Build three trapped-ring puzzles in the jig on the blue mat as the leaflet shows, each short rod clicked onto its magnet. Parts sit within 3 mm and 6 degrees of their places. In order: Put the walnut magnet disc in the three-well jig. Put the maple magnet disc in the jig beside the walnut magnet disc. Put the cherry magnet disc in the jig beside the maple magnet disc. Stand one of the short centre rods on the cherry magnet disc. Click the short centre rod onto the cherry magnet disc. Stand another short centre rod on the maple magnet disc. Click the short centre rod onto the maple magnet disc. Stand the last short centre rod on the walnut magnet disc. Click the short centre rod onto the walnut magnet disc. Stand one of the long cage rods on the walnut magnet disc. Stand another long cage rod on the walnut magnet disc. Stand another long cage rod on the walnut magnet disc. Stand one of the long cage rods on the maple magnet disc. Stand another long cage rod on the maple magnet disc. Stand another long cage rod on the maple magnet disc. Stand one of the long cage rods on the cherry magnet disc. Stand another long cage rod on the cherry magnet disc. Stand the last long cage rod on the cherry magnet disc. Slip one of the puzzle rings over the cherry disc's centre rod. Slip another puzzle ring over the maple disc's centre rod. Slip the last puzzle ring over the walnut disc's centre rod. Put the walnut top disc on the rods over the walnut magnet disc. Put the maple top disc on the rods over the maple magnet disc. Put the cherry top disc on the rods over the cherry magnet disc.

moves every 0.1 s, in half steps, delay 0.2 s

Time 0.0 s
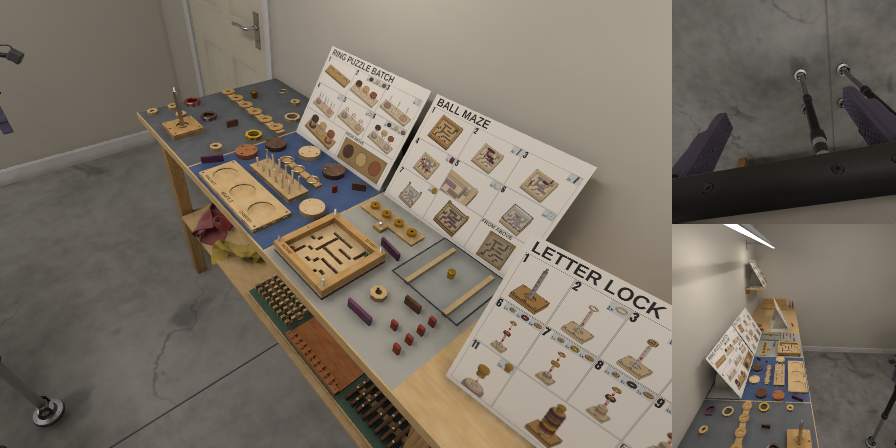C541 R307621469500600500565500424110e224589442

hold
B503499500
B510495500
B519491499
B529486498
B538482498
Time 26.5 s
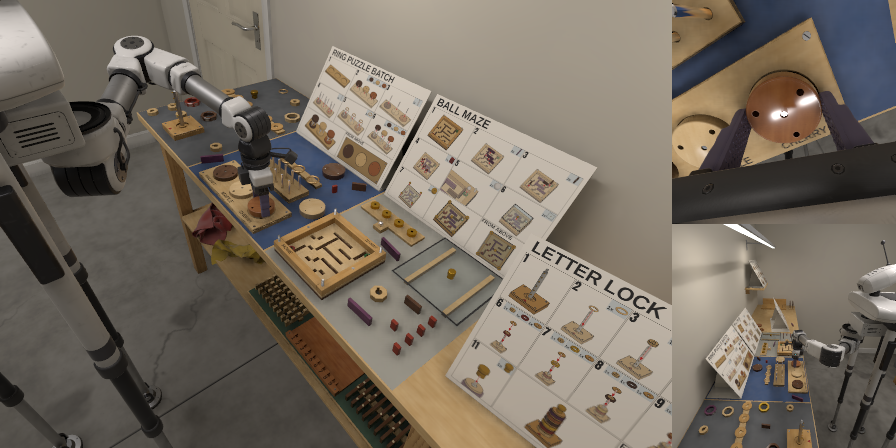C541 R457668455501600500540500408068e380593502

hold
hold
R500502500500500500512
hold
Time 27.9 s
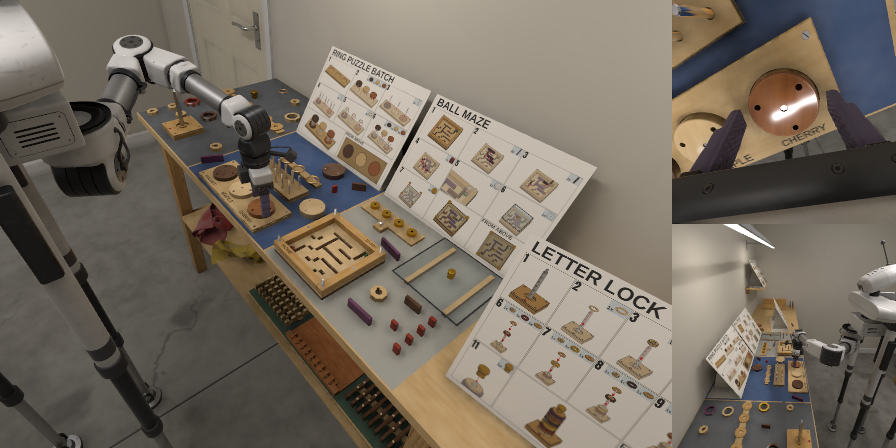C541 R457665455501600500540500408080e380592502

R502462588498482501460
R502484606499478503500
R501498608501478502500
R502512606502480499460
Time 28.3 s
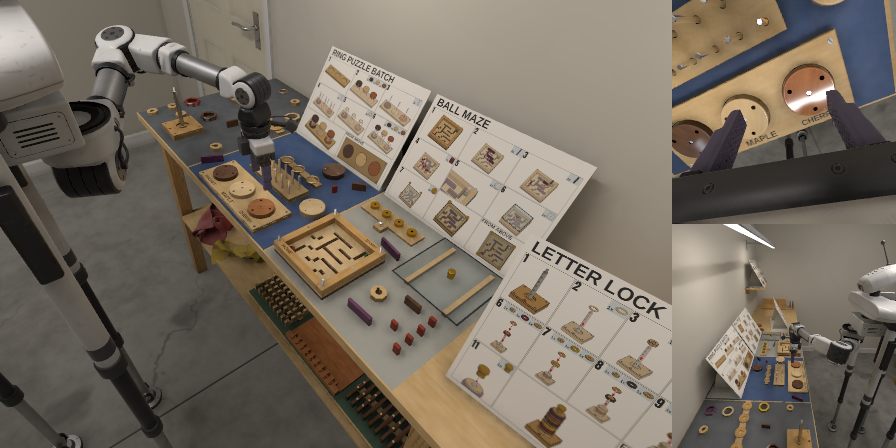C541 R457652467501600500547500412080e372588500

R502526597502482499461
R501544568500486500500
R501558535
R502554513503498501500
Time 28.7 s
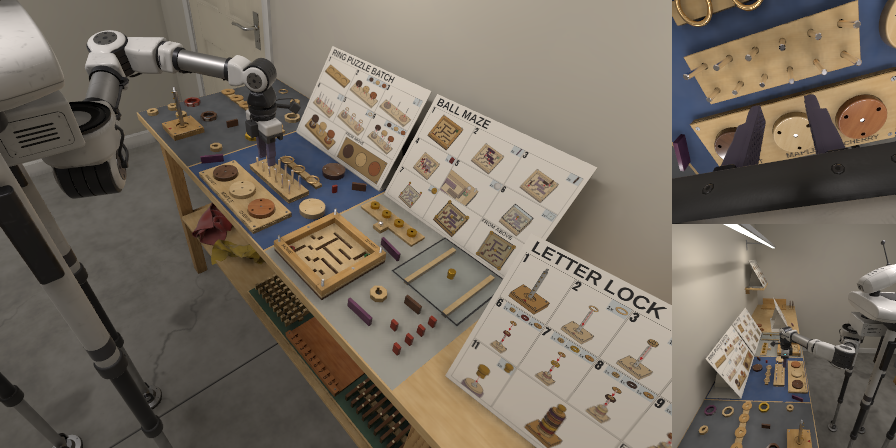C541 R458654489500600500560500420036e367591500

R500540504
R500520500
hold
hold
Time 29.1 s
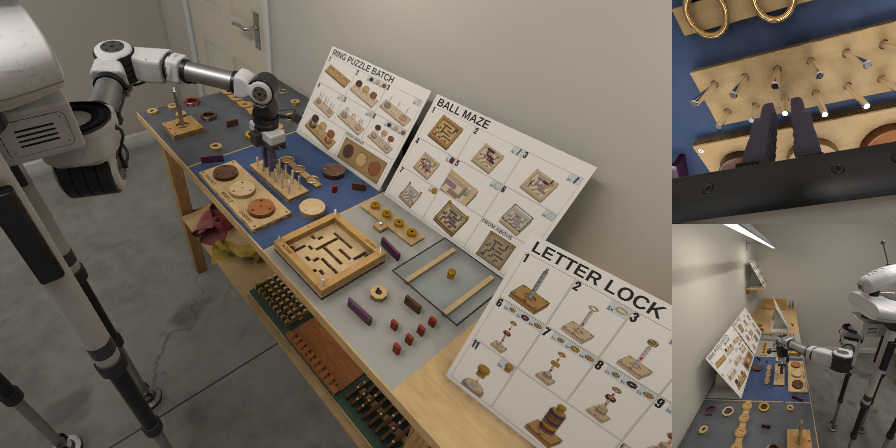C541 R458664494500600500562500422016e368596501

R500500500
R500500500500500500485
hold
hold
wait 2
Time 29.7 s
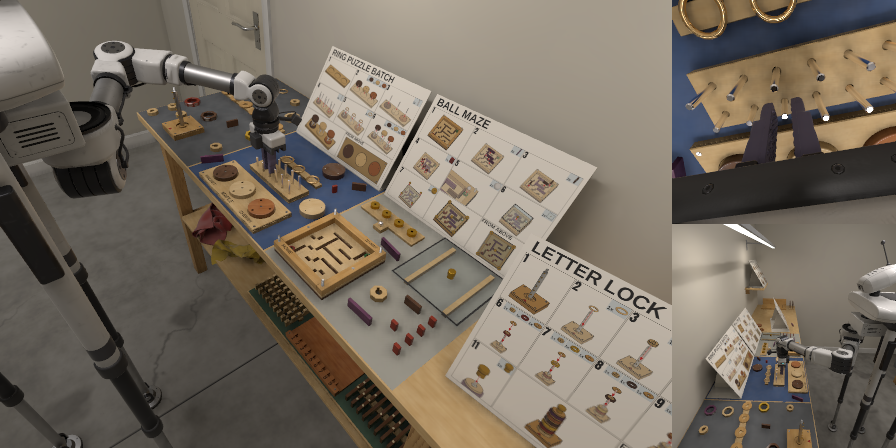C541 R458665494500600501562500422016e368596502

hold
R500498500
R500486500
R499470498
R499458483
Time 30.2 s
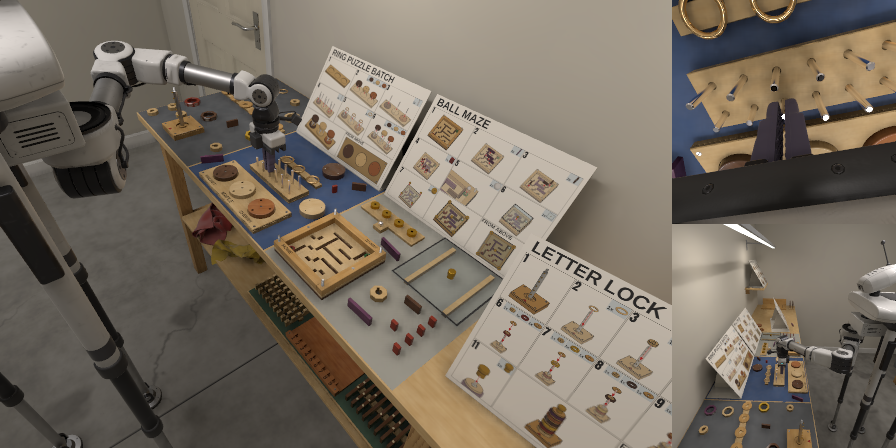C541 R458665494500600501562500422005e368596502

R500454462
R500470436
R501490413
R499500401
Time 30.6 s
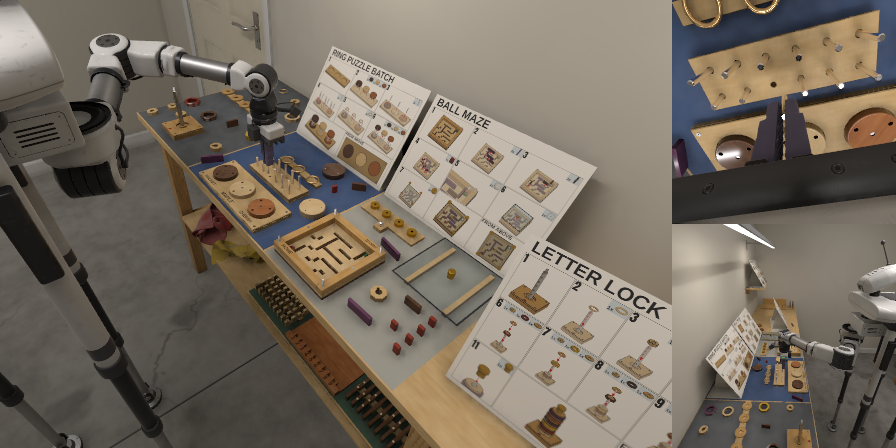C541 R458656488500600501562501422005e367592501

R498500399
R497500406
R500502416e535482499
R499504438
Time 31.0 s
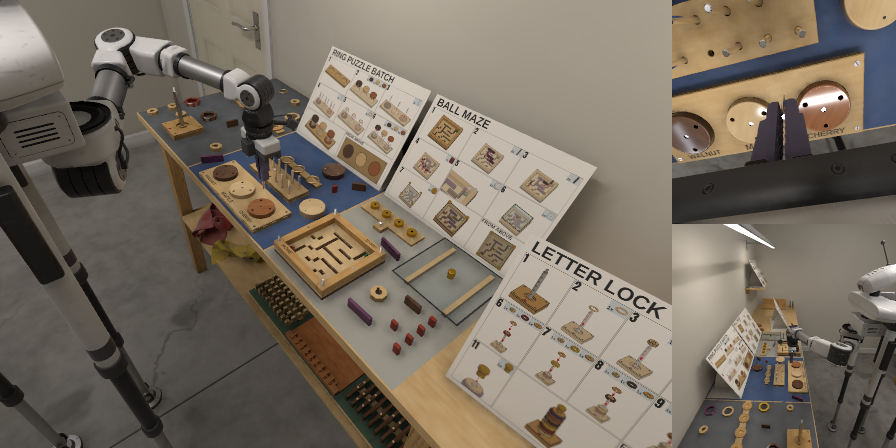C541 R457656467500600501562501422005e372589500

R500506462
R500506482
hold
hold
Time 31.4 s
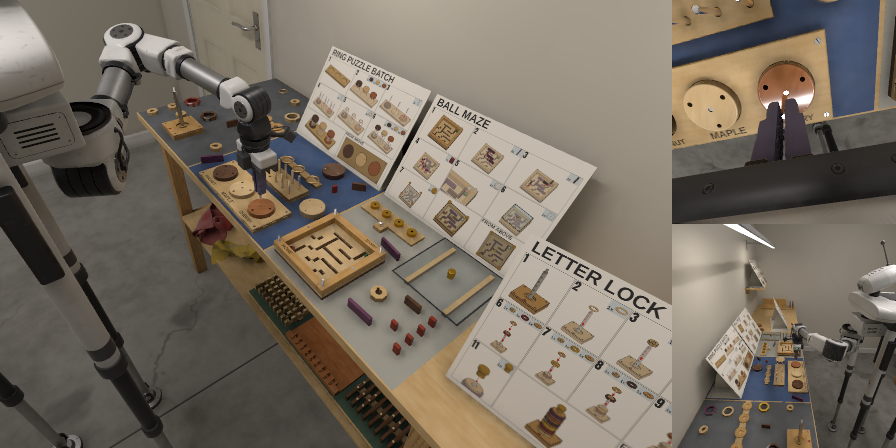C541 R457657456500600501562500422005e378586500

hold
R500502500
R500506500
R500510500
R501510502
R501508502
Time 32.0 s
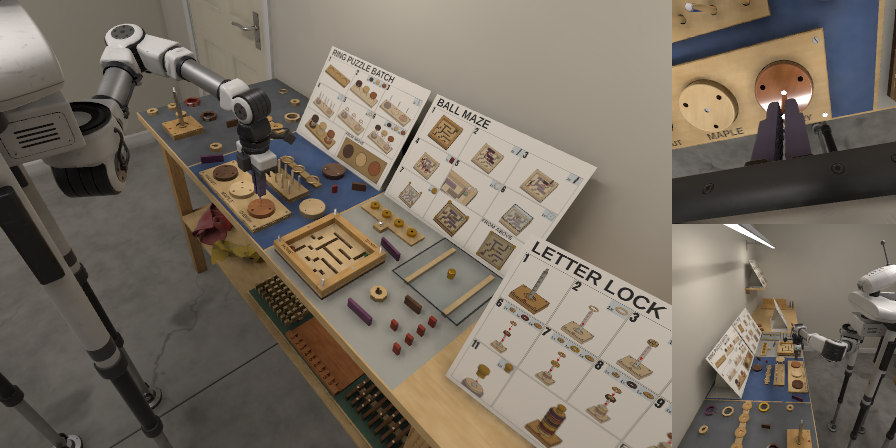C541 R457658455500600500562500422005e379586500

R500508500
R500508500
hold
R500502500
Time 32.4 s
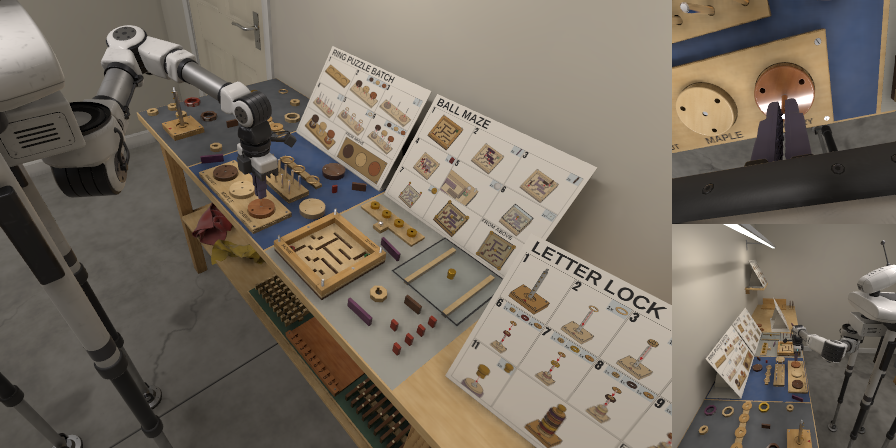C541 R457660455500600500562500422005e379587501

hold
hold
R500502500500500500510
R500502500500500500509
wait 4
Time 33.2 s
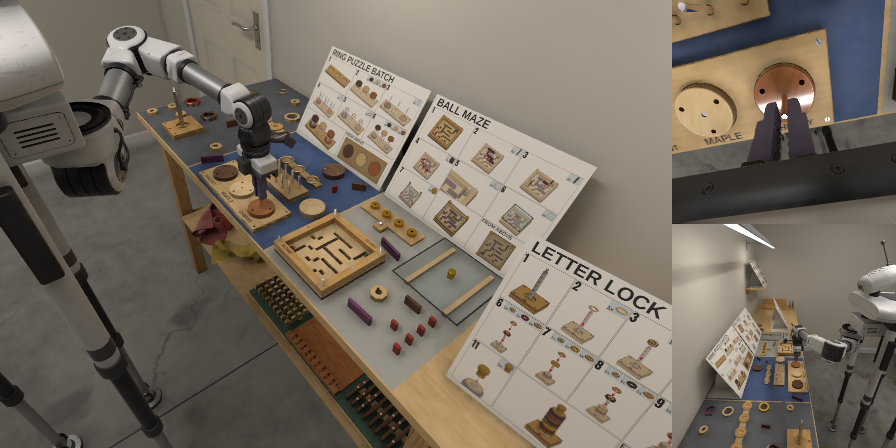C541 R457660456500600500562500422015e379587501

R500492500
R499476498
R497472499
R498482501
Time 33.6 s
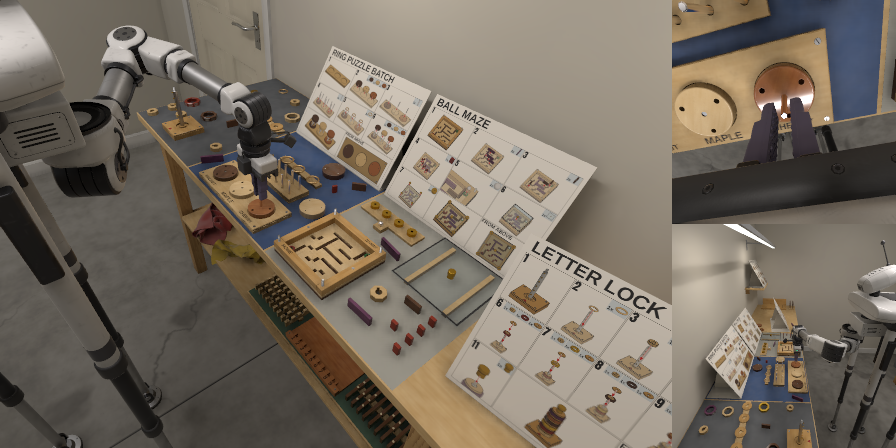C541 R457658455500600500562500422014e379587500

R500494500
hold
hold
R500500500500498500486
hold
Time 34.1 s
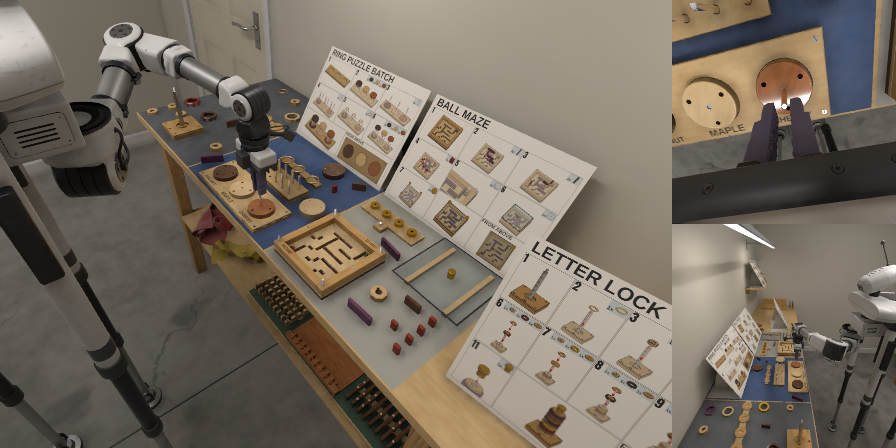C541 R457656455500600500562500422014e378586500

hold
hold
hold
hold
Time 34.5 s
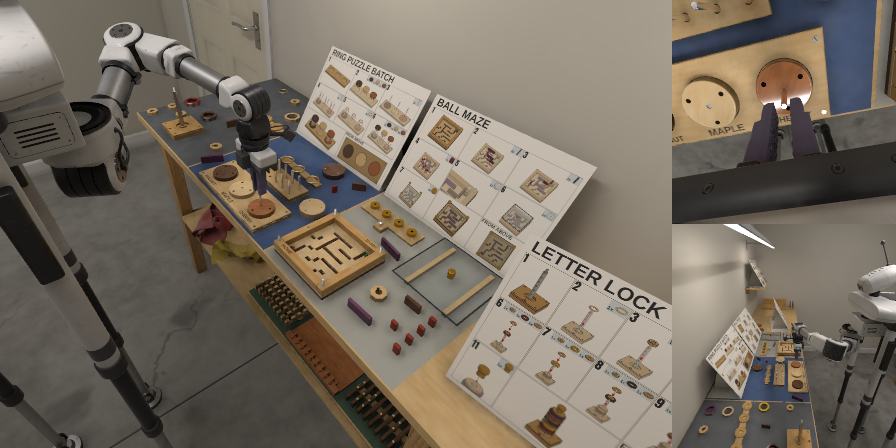C541 R457656455500600500563500422007e378585500

hold
R500508500
R500518500
R500522500
R500520500
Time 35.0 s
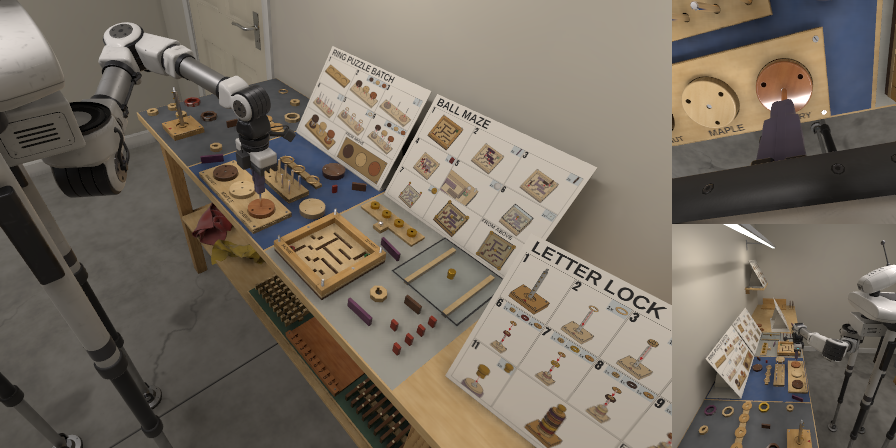C541 R457656455500600500563500422000e378586500

R500520500
hold
hold
R500508500
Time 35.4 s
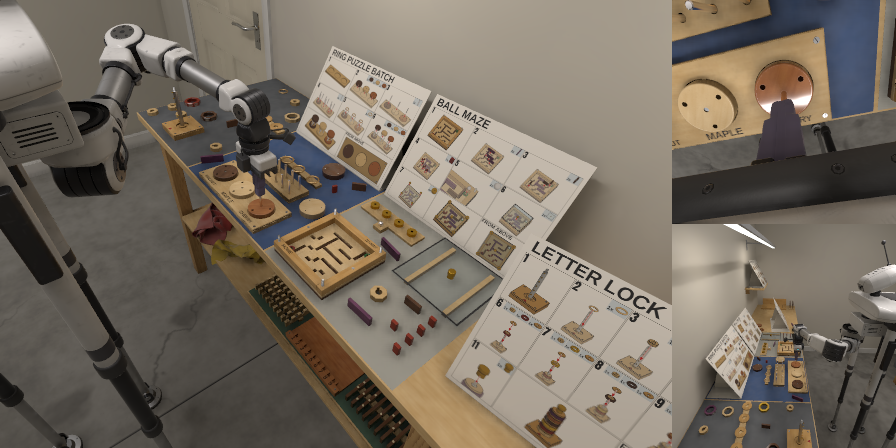C541 R457658455501600501563500422000e379586500

R499494503500500500516
R499478516
R496464533
R493474559
R491492579
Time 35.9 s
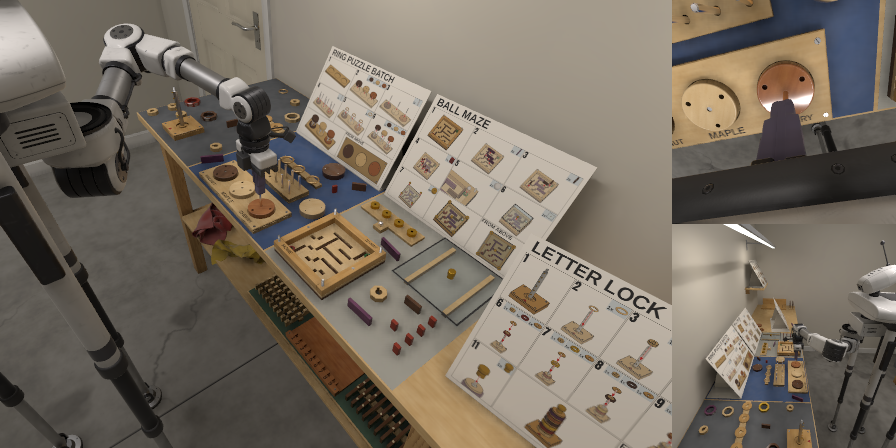C541 R457656457500600501563500422000e377586500

R490500591
R490500596
R490500596500500500500
R490502596
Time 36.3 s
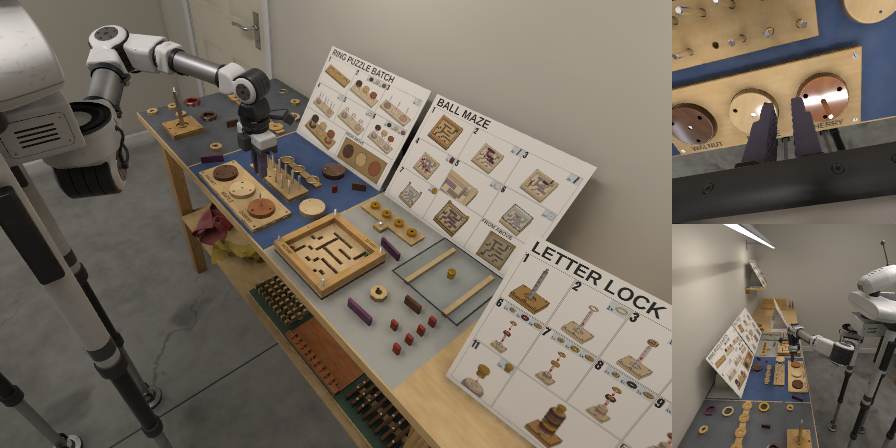C541 R455652472501600500563500422016e368588499

R490512591
R491524579
R495540554
R498550528
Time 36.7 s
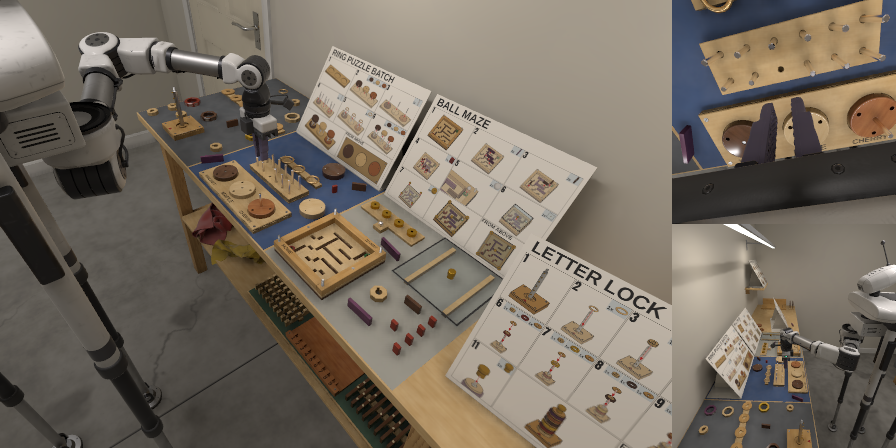C541 R453653493500600500563500422016e362592499

R501548511
R501536502
R499520498
hold
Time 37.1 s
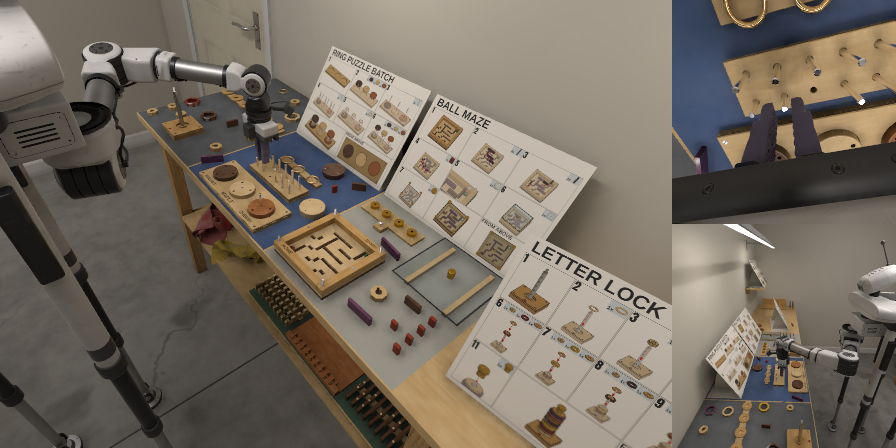C541 R453663501500600500563500422016e362597500

R500500500
hold
R500500500500500500484
R500500500
hold
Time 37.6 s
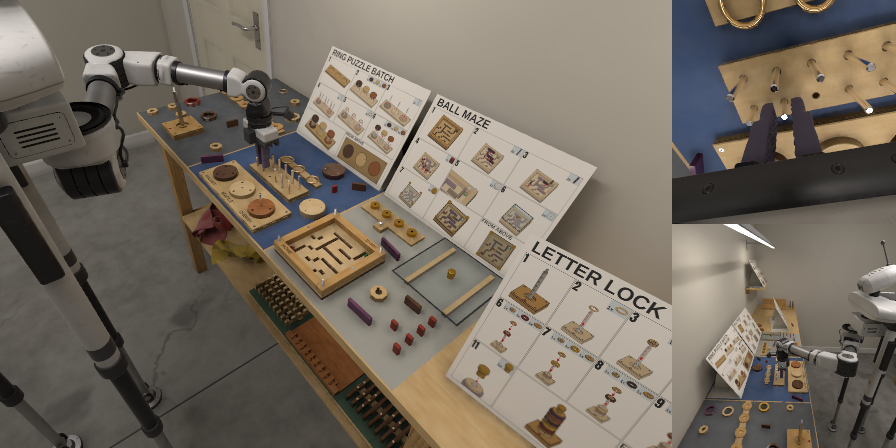C541 R453665500500600501563500422016e362598501

hold
R500498500
R500484500
R499468498
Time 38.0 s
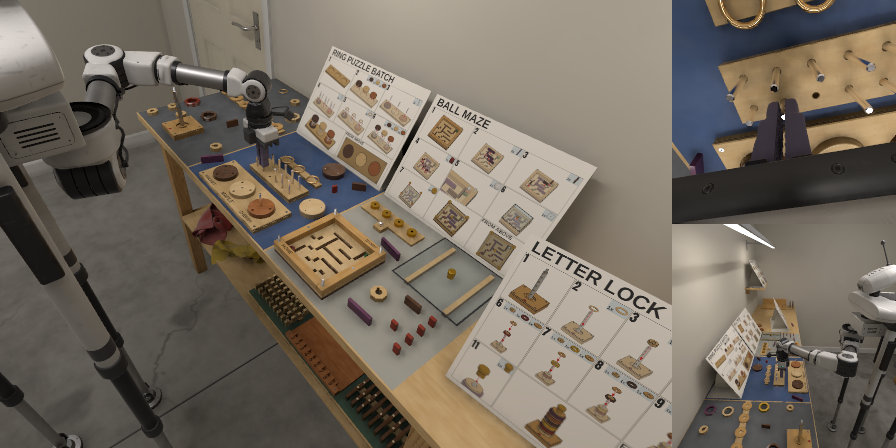C541 R453665500500600501563500422005e362598501

R492458484
R485456465
R474470441
R467490421e473478486
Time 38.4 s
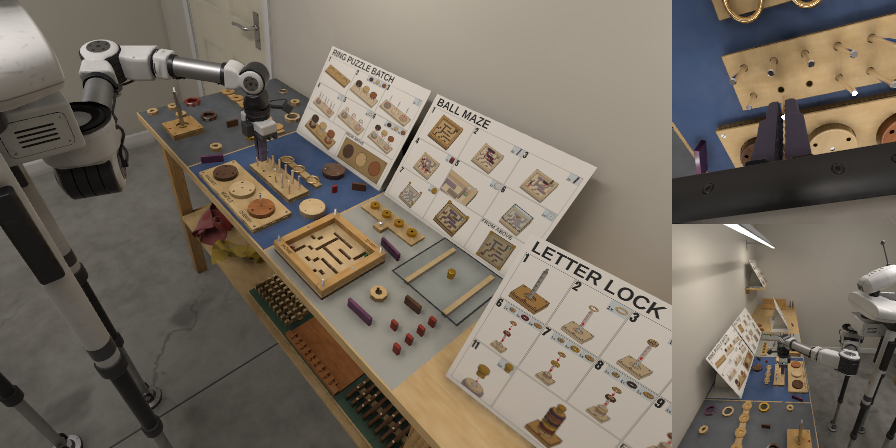C541 R452658498501600501563500422005e361595500

R464500415
R467502421
R474506441
R485508463
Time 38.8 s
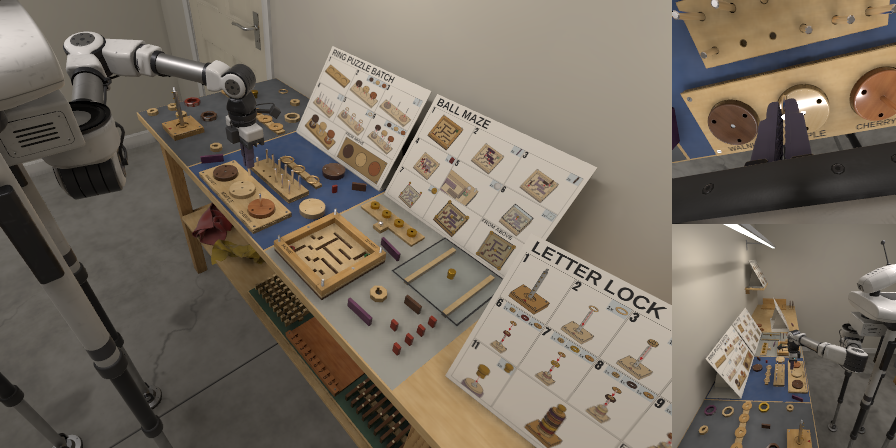C541 R444656480501600501563500422005e354590496

R494506483
hold
hold
hold
